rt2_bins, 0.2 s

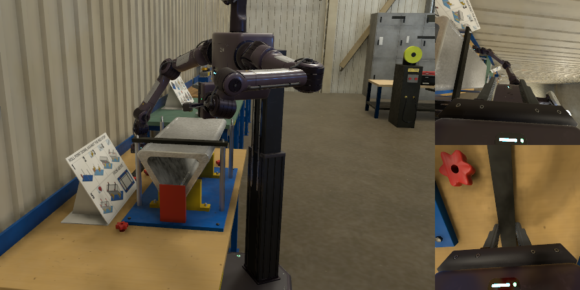R 368 -515 -1, 0 0 -100, 88 -48 0, 34. L 359 328 506, 4 -100 1, 0 1 100, 52. Base. Camera 827 1632 715, -37 -89 -27, -92 38 2

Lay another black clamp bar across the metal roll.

0 128 128 129 128 128 128 252 128 128 128 128 128 128 135 128 128 128
